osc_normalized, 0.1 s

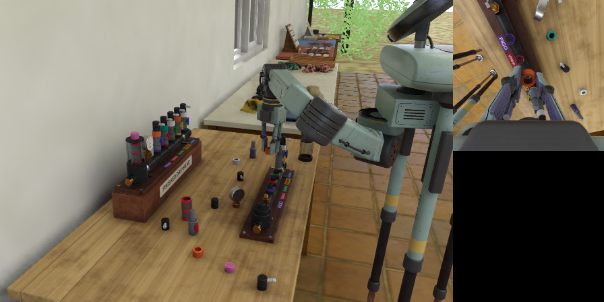R 551 -82 982, 0 1 -100, 85 -53 0, 26. Base. Camera 559 1189 1459, 10 -93 -36, -99 -12 2

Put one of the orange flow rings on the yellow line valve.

[-0.047, -0.139, 0.023, -0.004, -0.004, 0.112, 0.73, 0.000, 0.000, 0.000]
